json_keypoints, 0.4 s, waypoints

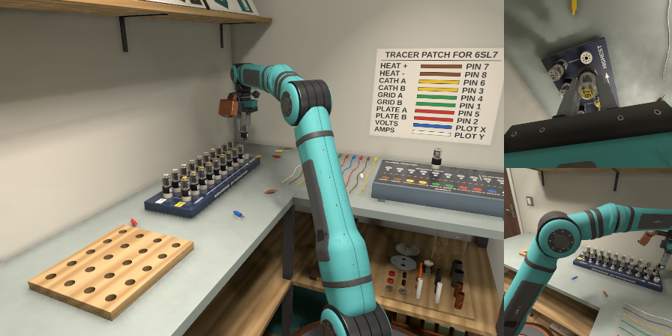R 429 -761 171, 0 0 -100, -93 37 0, 28. Base. Camera 227 745 514, 11 -94 -33, -99 -11 -2
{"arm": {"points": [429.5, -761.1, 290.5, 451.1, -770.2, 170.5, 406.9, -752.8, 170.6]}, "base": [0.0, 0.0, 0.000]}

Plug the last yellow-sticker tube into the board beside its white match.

{"arm": {"points": [430.0, -767.6, 240.5, 438.9, -771.6, 120.5, 420.1, -764.2, 120.6]}, "base": [0.0, 0.1, 0.000]}
